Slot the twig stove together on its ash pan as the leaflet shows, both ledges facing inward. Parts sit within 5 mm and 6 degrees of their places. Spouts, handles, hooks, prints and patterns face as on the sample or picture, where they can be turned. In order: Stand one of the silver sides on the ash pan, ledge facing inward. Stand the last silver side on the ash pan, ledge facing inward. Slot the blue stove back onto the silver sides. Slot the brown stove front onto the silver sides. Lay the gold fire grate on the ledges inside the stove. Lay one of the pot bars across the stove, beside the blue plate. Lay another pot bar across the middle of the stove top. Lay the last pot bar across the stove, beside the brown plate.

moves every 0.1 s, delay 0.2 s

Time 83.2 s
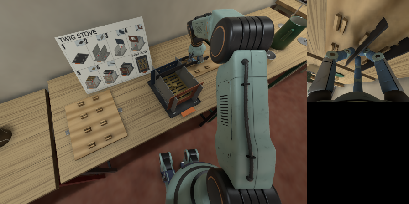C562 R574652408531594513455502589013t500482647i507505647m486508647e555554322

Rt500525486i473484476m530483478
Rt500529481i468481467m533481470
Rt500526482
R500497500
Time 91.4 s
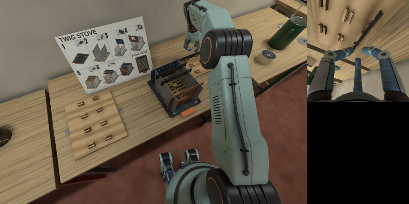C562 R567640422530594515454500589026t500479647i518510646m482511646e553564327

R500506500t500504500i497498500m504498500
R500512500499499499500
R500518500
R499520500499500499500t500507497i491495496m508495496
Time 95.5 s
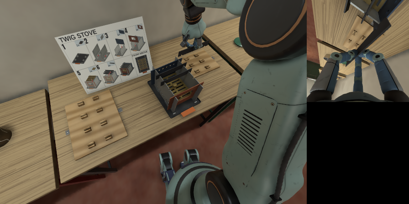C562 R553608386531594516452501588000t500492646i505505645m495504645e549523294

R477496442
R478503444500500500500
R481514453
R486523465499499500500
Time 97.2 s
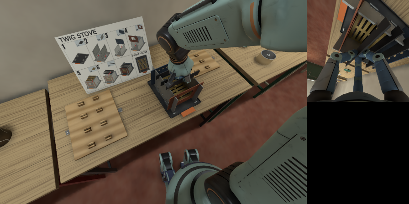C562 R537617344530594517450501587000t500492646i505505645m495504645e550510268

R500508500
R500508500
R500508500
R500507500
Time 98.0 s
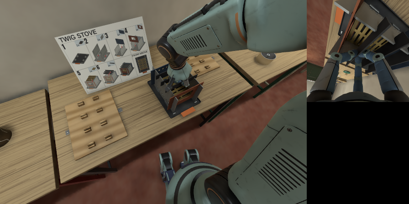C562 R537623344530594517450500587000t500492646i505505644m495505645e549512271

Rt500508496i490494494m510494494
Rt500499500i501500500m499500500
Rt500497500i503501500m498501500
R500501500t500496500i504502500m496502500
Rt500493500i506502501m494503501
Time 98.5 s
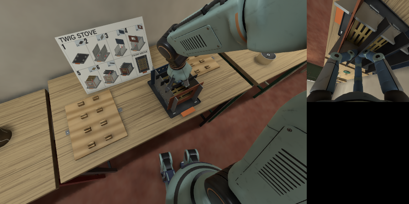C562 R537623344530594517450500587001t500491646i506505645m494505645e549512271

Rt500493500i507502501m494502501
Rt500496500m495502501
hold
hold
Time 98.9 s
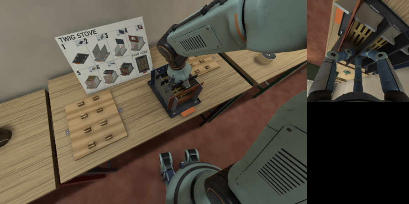C562 R537624344530594517450500587012t500485646i510507646m489508646e549512271

Rm499500500
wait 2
R500494500t500497500i504502500m496502500
R500486500t500494500i506504500m494503500
R500474498t500482500i516509500m484509500
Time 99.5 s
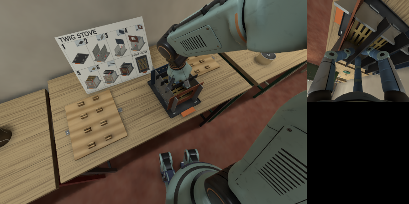C562 R537623344530594517450501587019t500482646i515508646m485509646e549512271

R501464494t500483500i516509500m485509500
R503460483t500488500
R506463471i506503500
R507470464
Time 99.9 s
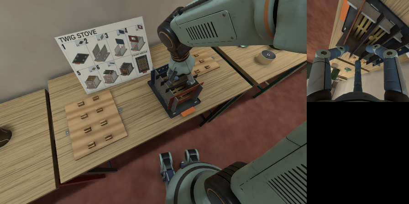C562 R538610342530594517450500587053t500465646i529517646m471517646e552509265

R507478464
R505487472
R503494483
R501498492
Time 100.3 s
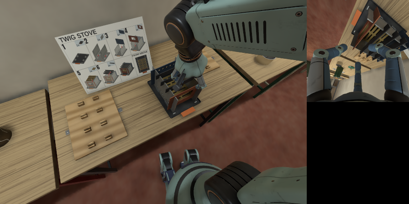C562 R540598328530594518450500587060t500462646i533519646m468519646e560506248

hold
hold
hold
hold
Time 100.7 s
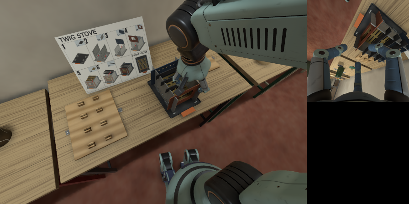C562 R541597324530594517450500587060t500462646i533519646m468519646e563506243

hold
hold
hold
hold
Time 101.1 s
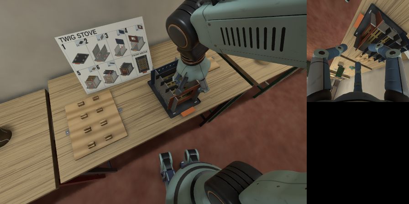C562 R541597324530594517450500587060t500462646i533519646m468519646e562506243

hold
hold
hold
hold
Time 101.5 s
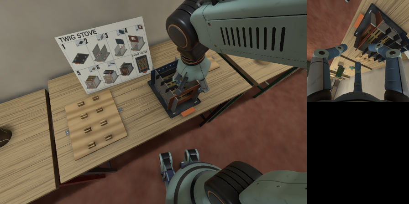C562 R541597324530594517450500587060t500462646i533519646m468519646e562506243

done
